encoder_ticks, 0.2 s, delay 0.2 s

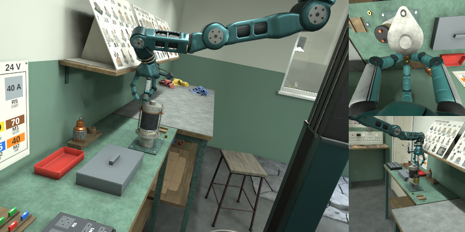R joints -17 62 24 -30 -110 -48, 613 113 214, 7 1 -100, 46 88 4, 24, tips 0 -20 152, 17 10 152, -18 11 153. Torso joints 813. Base. Camera 273 985 462, 21 -93 -31, -95 -27 18
1849,2757,2318,1711,791,1501,24,0,-20,152,17,10,152,-18,11,153,813,0,0,2048

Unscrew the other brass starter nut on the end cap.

1849,2757,2320,1711,791,1499,11,0,-12,152,11,6,153,-11,6,153,813,0,0,2048
